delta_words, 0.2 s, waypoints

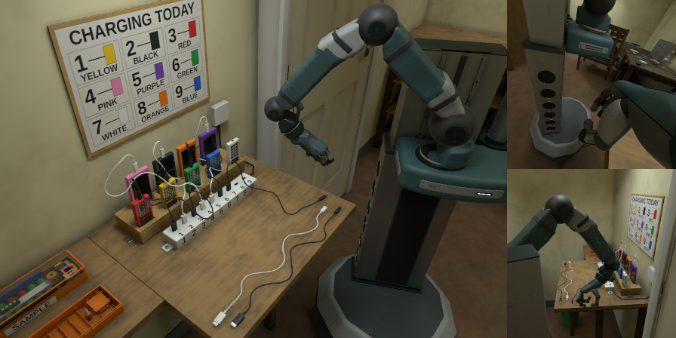R 218 699 1009, 27 91 30, 71 2 -70, 10, tips 18 29 106, 18 65 108, 6 43 74. Base. Camera 749, 0 59 81, 100 0 0

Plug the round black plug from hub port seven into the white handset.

R near 1 tipaway 0t500500500i500500500m500500500 B554500500
